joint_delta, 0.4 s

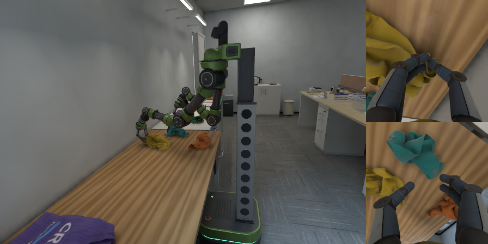R joints 15 2 137 29 -106 151, 439 -265 962, 0 0 -100, -86 -51 0, 51, tips 0 -35 146, 12 33 147, -12 33 147. L joints -23 36 65 -23 -68 -143, 693 0 842, -2 0 -100, 98 20 -2, 0, tips 0 9 144, 12 -4 147, -12 -6 145. Torso joints 583. Base. Camera -66 1441 1411, 26 -93 -27, -97 -25 -6

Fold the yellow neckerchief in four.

R500500500500500500501t500500500i500501500m500501500 L493462659467408506500t500479489i500518491m500513494 B500500500
